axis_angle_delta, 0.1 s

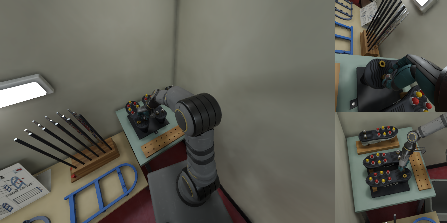R 473 135 939, 0 -1 -100, 56 83 -1, 13, tips 13 22 104, 13 58 106, 5 36 62. Base. Camera 14 134 1490, 63 -21 -75, -32 -95 0

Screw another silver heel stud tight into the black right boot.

position: 0.0 0.0 0.0; rotation: 0.01 0.00 1.00 33.8; gripper: 1.3; thumb: 0.0 0.0 0.0; index: 0.0 0.0 0.0; middle: 0.0 0.0 0.0
